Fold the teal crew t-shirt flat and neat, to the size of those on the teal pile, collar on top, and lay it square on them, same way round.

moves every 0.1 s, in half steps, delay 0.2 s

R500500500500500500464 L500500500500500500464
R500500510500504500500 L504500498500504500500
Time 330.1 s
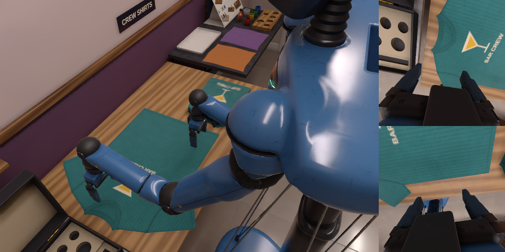C545 R508744470500600500544500590094e576710438 L419735399500600500544500590094e488694363

R502500524500512500500 L508498496500512500500
R502500534500516500500 L512500496500516500500
R502500540500518500500 L514502494500518500500
R502500544500522500500 L514504494500522500500
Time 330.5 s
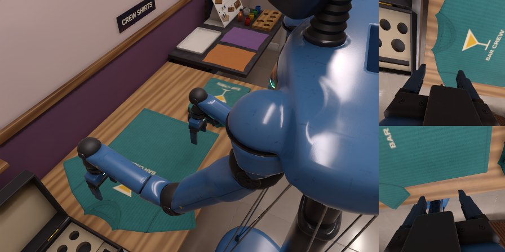C545 R508745474500600500549500587070e576710439 L420734398500600500549500587067e489694363

R504502546500524500500 L514504492500524500500
R502502548500524500500 L516504492500524500500
R502504550502526500500 L518506492500526500500
R502504552502528500500 L518510492500528500500
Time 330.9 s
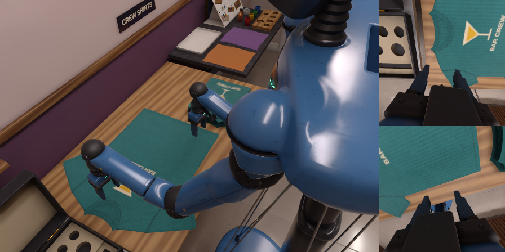C545 R508745484500600499563500578058e573710442 L423735397500600500563500578058e492696361

R504506552500528500500 L518512492500530500500
R504508552500530500500 L518514492500530500500
R502508552502532500500 L516514492500532500500
R502506540502524500500 L512512494500524500500
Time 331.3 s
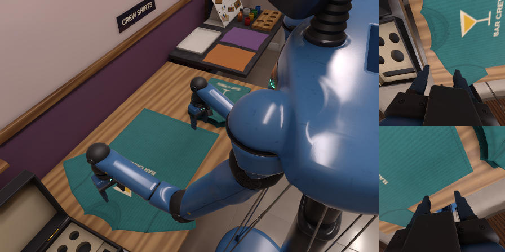C545 R509746495500600499578500562058e569709446 L427738395500600500579500562058e495699359

R502502516500510500500
L502500498
hold
hold
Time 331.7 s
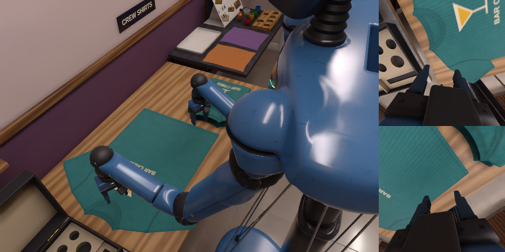C545 R509748502500600499586500550058e567708450 L429740394500600500586500551058e498700358

L500500500
R500502506500504500500 L502502500500504500500
R500506524500516500500 L508510496500518500500
R502510542500530500500 L514518494500530500500
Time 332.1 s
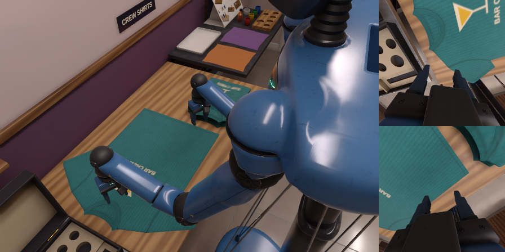C545 R509748502500600500586500550058e567708450 L429740394500600500586500550058e498700358

R502514548500536500500 L516524494500534500500
R502516548500536500500 L516526494500536500500
R502518544502536500500 L514528492500536500500
R502518540502536500500 L512528492500536500500
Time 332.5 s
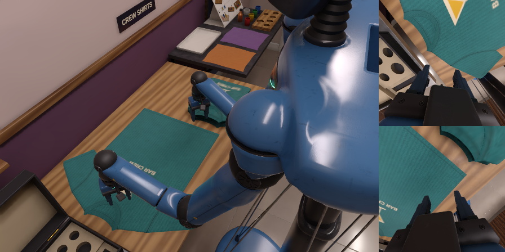C545 R509750511500600499596500530058e564707454 L432744392500600500595500530058e501702357

R502518536500536500500 L512530494500536500500
R502520532500536500500 L512530494500536500500
R502522528502536500500 L510532496500536500500
R502522524502536502500 L508532496500536500500
